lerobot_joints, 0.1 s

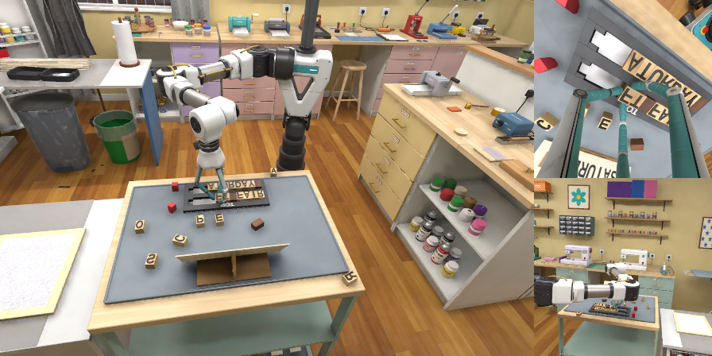R joints 90 52 -82 102 90 -93 -57, 613 -269 32, -1 4 -100, -30 95 4, 26, tips 0 -6 199, 21 13 199, -24 14 199. Torso joints 290. Base. Camera 1327 -64 721, -78 -4 -63, -10 99 6
{"j1.pos": 90.2, "j2.pos": 51.6, "j3.pos": -82.2, "j4.pos": 102.0, "j5.pos": 89.5, "j6.pos": -93.4, "j7.pos": -57.3, "grip.pos": 15, "thumb_x.pos": 0.0, "thumb_y.pos": -6.4, "thumb_z.pos": 199.2, "index_x.pos": 21.2, "index_y.pos": 12.5, "index_z.pos": 199.5, "middle_x.pos": -23.8, "middle_y.pos": 13.6, "middle_z.pos": 198.9, "t1.pos": 290.0, "forward.pos": 0.0, "left.pos": 0.0, "turn_left.pos": 0.0}

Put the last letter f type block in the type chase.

{"j1.pos": 90.2, "j2.pos": 51.6, "j3.pos": -82.2, "j4.pos": 101.9, "j5.pos": 89.6, "j6.pos": -93.4, "j7.pos": -57.4, "grip.pos": 15, "thumb_x.pos": 0.0, "thumb_y.pos": -7.5, "thumb_z.pos": 199.2, "index_x.pos": 22.2, "index_y.pos": 12.4, "index_z.pos": 199.4, "middle_x.pos": -24.7, "middle_y.pos": 13.4, "middle_z.pos": 198.8, "t1.pos": 290.0, "forward.pos": -0.1, "left.pos": 0.0, "turn_left.pos": 0.0}
